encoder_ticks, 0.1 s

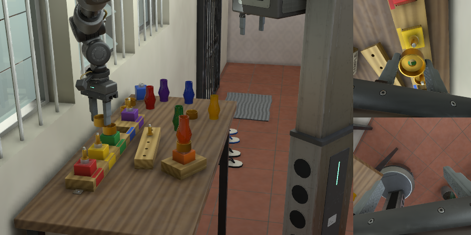R joints 91 46 -111 96 -70 -1 139, 515 -367 1057, 0 0 -100, 0 -100 0, 110. L joints 59 81 -99 105 -52 -14 31, 307 542 949, 0 0 -100, 98 19 0, 43. Torso joints 946. Base. Camera -908 1288 1511, 70 -61 -37, -65 -76 -1
3080,2576,789,3138,1252,2031,3631,110,2717,2967,917,3247,1460,1886,2399,43,946,0,0,2048

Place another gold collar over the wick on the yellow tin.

3079,2575,789,3135,1253,2032,3628,110,2699,2975,914,3212,1488,1905,2411,34,946,0,0,2048
